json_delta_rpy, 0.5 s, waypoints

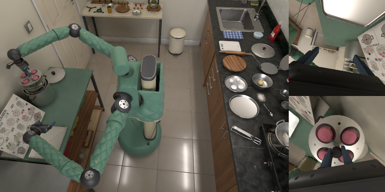R 876 34 1099, 1 0 -100, 81 -59 1, 29. L 636 390 961, 3 -85 -53, 100 4 0, 110. Base. Camera -198 1069 2274, 7 -60 -80, -100 -9 -2

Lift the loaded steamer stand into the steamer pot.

{"right": {"position": {"x": -0.2, "y": 0.3, "z": -114.8}, "rotation": {"roll": -0.1, "pitch": 0.1, "yaw": 0.0}, "grip": 0.00}, "left": {"position": {"x": 0.2, "y": 0.0, "z": 0.1}}}
